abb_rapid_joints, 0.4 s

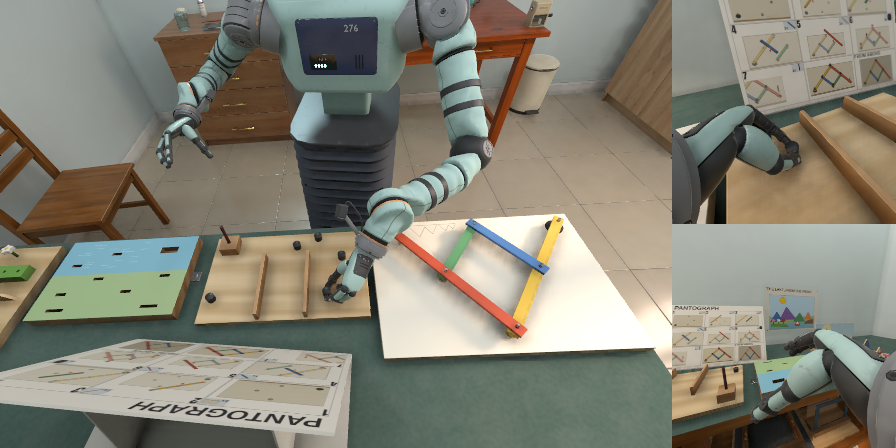R joints -33 42 20 144 40 -29 74, 358 -328 957, 61 55 -57, 79 -50 37, 81, tips 13 -10 103, 18 89 104, 3 90 105. L joints 43 26 -35 86 46 -56 81, 596 40 826, 8 -64 -77, -99 -13 1, 7, tips 13 -25 104, 13 -51 105, 5 -37 57. Torso joints 232. Base. Camera 887 139 1380, -64 -15 -75, -16 99 -7
T_ROB_R: MoveAbsJ [-33.2,42.3,19.5,143.8,39.7,-28.8,74.0], vmax, fine, tool0;
T_ROB_R: g_MoveTo 80.6;
T_ROB_R: Set_thumb [12.6,-10.3,103.3];
T_ROB_R: Set_index [17.8,89.0,104.3];
T_ROB_R: Set_middle [3.4,89.6,105.3];
T_ROB_L: MoveAbsJ [42.5,25.7,-34.9,85.9,45.6,-55.5,81.3], vmax, fine, tool0;
T_ROB_L: g_MoveTo 6.6;
T_ROB_L: Set_thumb [12.8,-24.6,104.2];
T_ROB_L: Set_index [13.0,-51.0,105.3];
T_ROB_L: Set_middle [5.2,-36.7,57.4];
Set_torso [231.5];
Set_base [0.0,0.0,0.0];

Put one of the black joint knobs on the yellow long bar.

T_ROB_L: MoveAbsJ [45.1,27.3,-32.8,91.5,49.9,-64.1,85.7], vmax, fine, tool0;
T_ROB_L: g_MoveTo 0.0;
T_ROB_L: Set_thumb [12.8,-28.6,103.5];
T_ROB_L: Set_index [13.4,-47.9,104.4];
T_ROB_L: Set_middle [5.1,-36.6,57.1];
